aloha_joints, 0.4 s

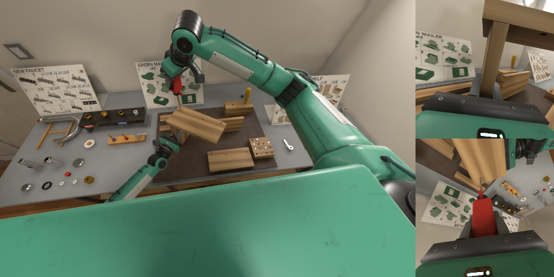R joints 75 17 -62 102 63 -89 29, 606 54 424, 35 36 -86, -72 70 0, 42. L joints 6 28 -42 98 50 14 153, 576 73 154, 81 -58 10, -58 -82 -4, 18. Torso joints 846. Base. Head -9 58. Camera 120 -10 762, 52 -8 -85, -15 -99 0
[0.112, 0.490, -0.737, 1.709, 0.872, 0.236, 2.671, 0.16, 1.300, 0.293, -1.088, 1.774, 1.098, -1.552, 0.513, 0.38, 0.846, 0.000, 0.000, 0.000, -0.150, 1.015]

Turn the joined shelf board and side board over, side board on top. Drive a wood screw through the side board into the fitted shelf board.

[0.108, 0.486, -0.730, 1.713, 0.876, 0.229, 2.669, 0.00, 1.280, 0.295, -1.103, 1.767, 1.074, -1.534, 0.523, 0.29, 0.845, 0.000, 0.000, 0.000, -0.149, 1.015]
